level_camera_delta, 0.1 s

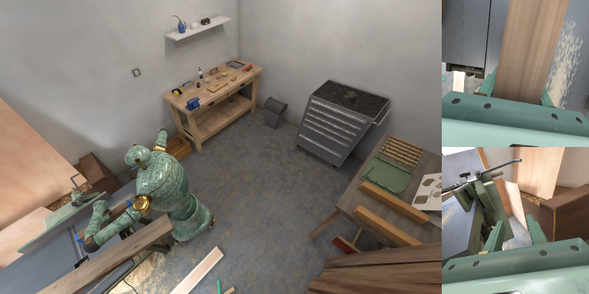R -996 1400 1011, -91 11 -41, -41 2 91, 42. L -994 1353 470, -23 96 -19, -64 0 77, 55. Base. Camera 2236, -6 75 66, 100 8 0

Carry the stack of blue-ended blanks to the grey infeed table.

R530540474499492503500 L489526467499493500490 B500500500
